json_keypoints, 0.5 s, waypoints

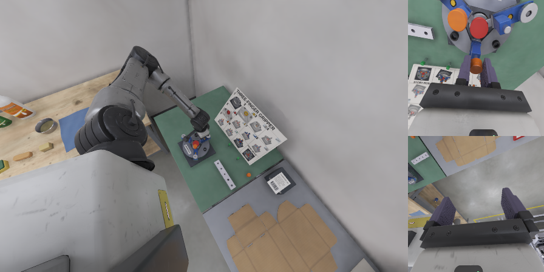R 318 -408 697, 0 0 -100, 0 -100 0, 94. L 279 377 181, 0 0 -100, -19 98 0, 23. Base. Head 70 66. Camera 180 56 917, 14 38 -91, 94 -34 0
{"right": {"points": [318.4, -408.1, 816.9, 318.5, -351.0, 697.0, 318.5, -465.0, 696.8]}, "left": {"points": [278.4, 377.0, 301.1, 274.5, 398.0, 181.1, 282.6, 355.9, 181.1]}, "base": [0.0, 0.0, 0.000], "head": [1.222, 1.151]}

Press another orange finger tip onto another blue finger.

{"right": {"points": [318.4, -408.1, 817.2, 318.4, -351.0, 697.2, 318.4, -465.0, 697.1]}, "left": {"points": [279.5, 377.0, 291.5, 276.8, 391.3, 171.5, 282.4, 362.6, 171.5]}}
